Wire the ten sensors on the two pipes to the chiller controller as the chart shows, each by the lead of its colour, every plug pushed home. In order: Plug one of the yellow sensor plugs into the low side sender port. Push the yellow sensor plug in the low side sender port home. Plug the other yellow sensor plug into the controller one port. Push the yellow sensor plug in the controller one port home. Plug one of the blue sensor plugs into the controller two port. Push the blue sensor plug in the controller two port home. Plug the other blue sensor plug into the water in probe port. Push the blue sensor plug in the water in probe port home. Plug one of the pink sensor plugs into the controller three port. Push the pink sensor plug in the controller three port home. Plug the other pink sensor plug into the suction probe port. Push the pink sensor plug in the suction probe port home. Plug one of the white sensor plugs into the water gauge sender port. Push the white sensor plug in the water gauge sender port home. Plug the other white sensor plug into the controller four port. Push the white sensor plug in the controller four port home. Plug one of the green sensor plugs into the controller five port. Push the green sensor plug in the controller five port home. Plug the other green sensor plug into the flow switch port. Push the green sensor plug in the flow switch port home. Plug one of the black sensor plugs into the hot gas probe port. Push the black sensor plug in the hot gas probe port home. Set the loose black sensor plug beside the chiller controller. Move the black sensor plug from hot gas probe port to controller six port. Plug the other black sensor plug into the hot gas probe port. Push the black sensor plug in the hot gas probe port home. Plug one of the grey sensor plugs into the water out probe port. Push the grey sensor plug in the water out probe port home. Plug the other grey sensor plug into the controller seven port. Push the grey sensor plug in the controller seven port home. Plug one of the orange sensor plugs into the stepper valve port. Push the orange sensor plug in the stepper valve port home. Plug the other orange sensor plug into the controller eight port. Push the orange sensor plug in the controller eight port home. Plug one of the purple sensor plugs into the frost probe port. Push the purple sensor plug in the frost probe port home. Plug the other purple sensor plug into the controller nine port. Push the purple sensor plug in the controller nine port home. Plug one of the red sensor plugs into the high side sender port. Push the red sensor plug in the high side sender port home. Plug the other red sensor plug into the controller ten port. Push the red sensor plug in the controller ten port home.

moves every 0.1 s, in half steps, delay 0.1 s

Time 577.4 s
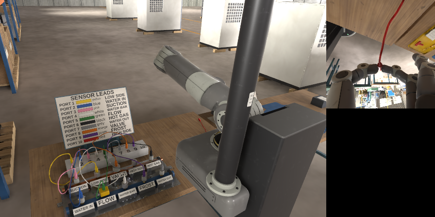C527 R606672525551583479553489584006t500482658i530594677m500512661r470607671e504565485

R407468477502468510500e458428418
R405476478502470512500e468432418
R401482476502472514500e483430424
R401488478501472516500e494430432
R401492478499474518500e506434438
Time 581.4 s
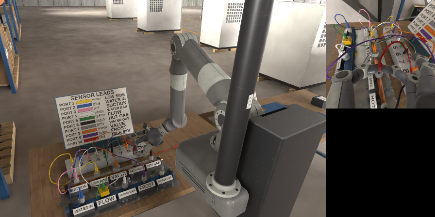C527 R467692496422561483475496597006t500482659i530593676m500511661r470601674e522553490

hold
hold
Rr500497501
hold
hold
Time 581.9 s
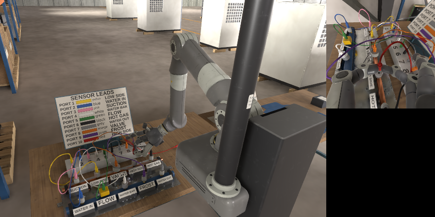C527 R467692496422561483475496597006t500482659i530594677m500511661r470596676e522553490

hold
R500506500498500502500
R500512500
R502522500501500504500
R502528500501500504500
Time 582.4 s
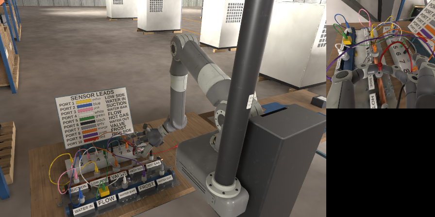C527 R467694496422560482475497597006t500482659i530594677m500511661r470594676e522555491

R502530500499500504500
R500526500e495532509
R500522500
R500516500
R500512500
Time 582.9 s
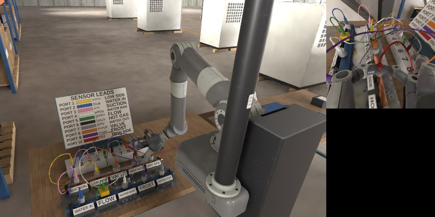C527 R467701496420557482475496597006t500482659i530594677m500511661r470594676e522563495

R502512500
R502514500t500510494m500484490
R502514500t500512493m500481488
R502512500t500513492m500479486
R502512500t500515491m500476484
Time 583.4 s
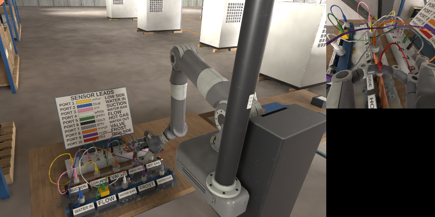C527 R467703496420557482475495597006t500483658i530594677m500512661r470594676e522566495

Rt500517490m500474482
Rt500518489m500472480
hold
hold
Rt500516490i500503498m500475482r500503499
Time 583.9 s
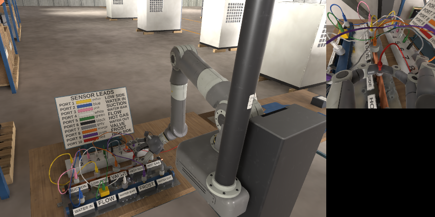C527 R467704496420557483475495597006t500483658i530594677m500512661r470594676e522566496

Rt500508494i500515492m500487490r500515493
Rt500499498i500522488m500502497r500521488
Rt500496500i500520488m500508499r500521487
Rt500495500i500516489m500509500r500519486
Ri500510492r500518485
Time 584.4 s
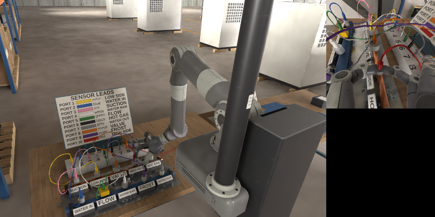C527 R467705496420557482475496597011t500481657i530616664m500515659r470615665e522567496

Rt500498500i500510492m500502500r500514487
Ri500505495r500509491
Rm500499500
Ri500501499r500502498
R498498498501500496500i500505496r500499501
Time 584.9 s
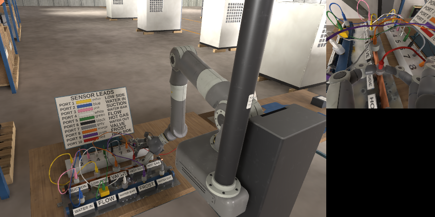C527 R467705496420557482475496597018t500478657i530621660m500520660r470632650e522567496

R491494497502500489500i500505496m500500501r500497503
R489492498504500485500i500502498r500496504
R487492498505500483500r500496503
R491494497504500485500r500497503
Ri500502498r500497502
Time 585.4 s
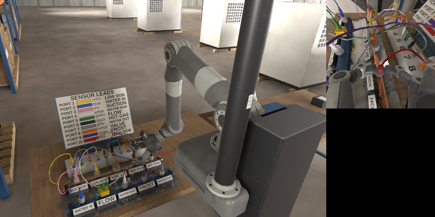C527 R465703496427566484475496597018t500478658i530623659m500520661r470626655e516561491

Ri500503497r500498502
R500500500
hold
hold
R500500500t500505500i500503497m500494499
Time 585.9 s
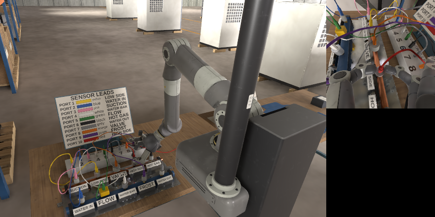C527 R465703496428568484475496597018t500478658i530622659m500520661r470624657e514559489

hold
hold
Rt500499500i500503497m500499500
Rt500505497i500501499m500490495r500497503
Rt500511493i500498502m500480488r500494505
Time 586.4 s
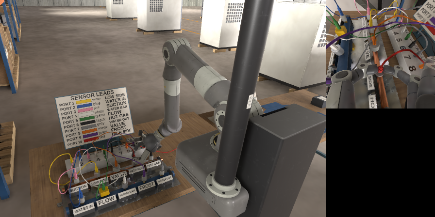C527 R465703496428568484475496597011t500481658i530621660m500516660r470624657e514559489

Rt500516491i500495504m500474483r500493506
Rt500516491i500493506r500492506
R500500500i500492506r500492506
R500504500i500494504m500475484r500492506
R500508500i500496503r500492505
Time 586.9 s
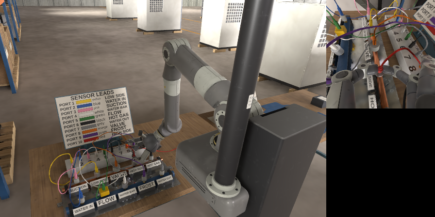C527 R465703496428568484475496597007t500483657i530612668m500513659r470614665e514559489

R502514500i500496503r500492505
R502520500i500496503r500492505
R502520500i500498501r500492505
R502516500r500492505
R502514500
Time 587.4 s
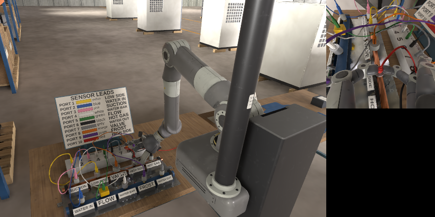C527 R465705496428568484475496597007t500483656i530606671m500513659r470603673e514561490

Ri500498501r500495502
Ri500496502r500497501
hold
Ri500496502r500495502
R502510500i500496502
R502504500
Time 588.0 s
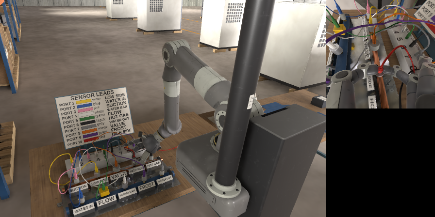C527 R465705496428568485475496597007t500483656i530603673m500513659r470600674e514561489

R502500500i500496502r500495502
R502498500
R500496500
Rt500516492i500498501
hold
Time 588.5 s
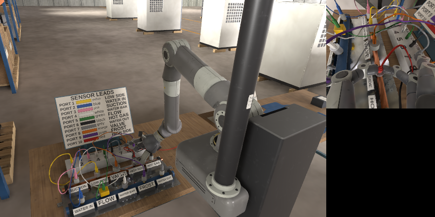C527 R465705496428568485475496597007t500483657i530598675m500513659r470597675e514560489

hold
hold
hold
R500496500
hold
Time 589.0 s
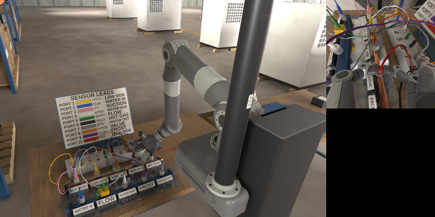C527 R465704496428568484475496597007t500483657i530597676m500514660r470597675e514560489

hold
R500494500
hold
Rt500516490i500499500m500473482
hold
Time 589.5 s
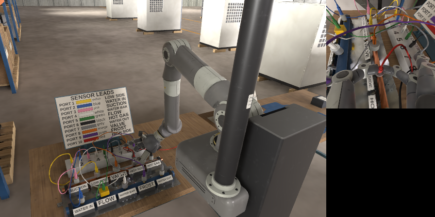C527 R465704496428568484475496597007t500484657i530597676m500514660r470596675e514560489

hold
Ri500499500
hold
R500500500
R500504500
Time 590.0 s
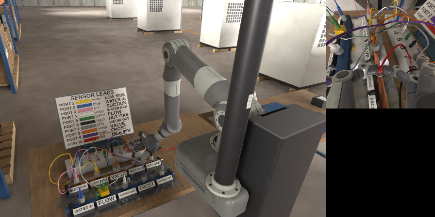C527 R465704496428568484475496597007t500484657i530595676m500514660r470596675e514560490

R500508500
R500510500
R500512500
R500514500
hold
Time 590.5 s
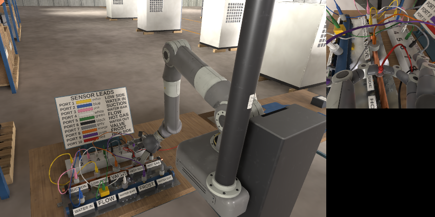C527 R465705496428568485475495597007t500484657i530595676m500514660r470596675e514560490

hold
R502506500
R502500500
R500496500
R500494500
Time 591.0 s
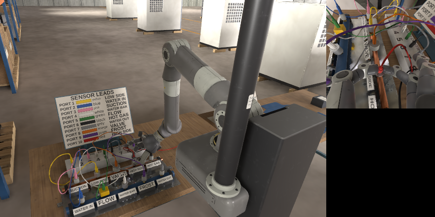C527 R465704496428568485475496597007t500484657i530595676m500514660r470596675e514560489

hold
R500494500
hold
hold
hold
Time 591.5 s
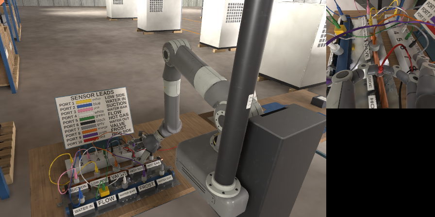C527 R465704496428568484475496597007t500484657i530595676m500514660r470595676e514560489

hold
hold
hold
R500494500
hold
hold
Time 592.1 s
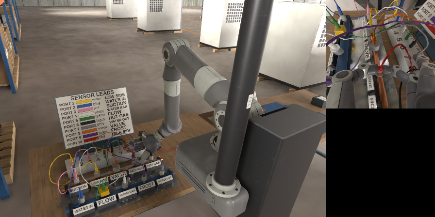C527 R465704496428568484475496597007t500484657i530595676m500514660r470595676e515560489

hold
hold
R500490500
R500486500
R500484500
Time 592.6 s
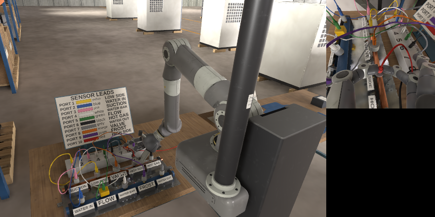C527 R464703496428568484475496597007t500484657i530595676m500514660r470595676e515559489

R502488500
hold
hold
R502500498
hold
R500500500
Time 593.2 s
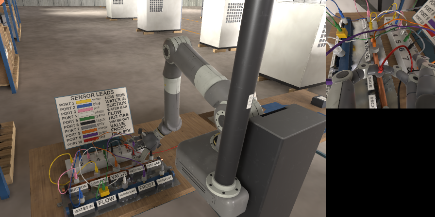C527 R464701496428568484475496597007t500484657i530595676m500514660r470595676e515557488

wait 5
R502502500
hold
hold
hold
R500500500502500502500
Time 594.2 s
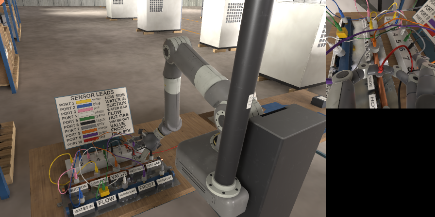C527 R465701496428568484475496597007t500484657i530595676m500514660r470595676e515557489

R500504498503500504500
R501508496501500504500
R502512498501500504500
R500514500
R500518498
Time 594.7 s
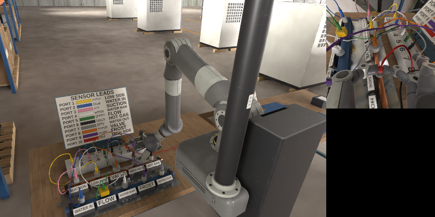C527 R465702495426566485475494597007t500484657i530595676m500514660r470595676e516559490

R500520498
R502522498500500500500
R502522498
R502518498
hold
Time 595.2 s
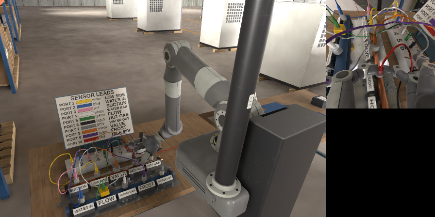C527 R465705495427566486475493597007t500484656i530595676m500514659r470595676e515561490

hold
hold
R502512498
R502508498
R502504498
R502502498
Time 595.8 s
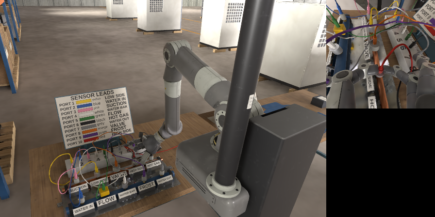C527 R465705495427567486475493597007t500484656i530595676m500514659r470595676e515561490

R502500498
R500498498
R500498498
hold
hold
R500496498
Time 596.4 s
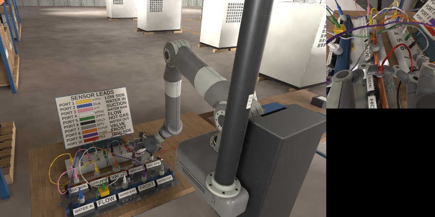C527 R465704495427566485475494597007t500484657i530595676m500514660r470595676e515561490

hold
hold
Rt500515491m500473483
Rt500510494i500508496m500481488r500508497
Rt500499499i500520489m500496496r500520489
Rt500491502i500522487m500508500r500523486
